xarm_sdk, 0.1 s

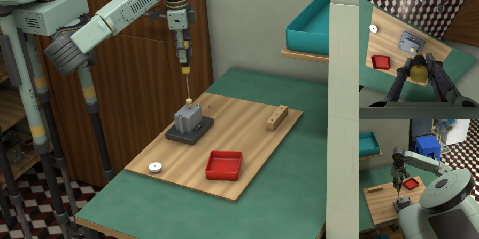R 611 39 259, 0 0 -100, -43 90 0, 31. Base. Camera 1503 -1283 1008, -49 70 -52, 85 52 -11
arm.set_servo_cartesian([611.1, 38.5, 259.2, -180.0, 0.1, -154.7])
arm.set_gripper_position(218)
base.move(0.0, 0.0, 0.0)

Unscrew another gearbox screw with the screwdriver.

arm.set_servo_cartesian([611.0, 38.3, 255.2, -180.0, 0.1, -151.9])
arm.set_gripper_position(0)
base.move(0.0, -0.2, 0.0)
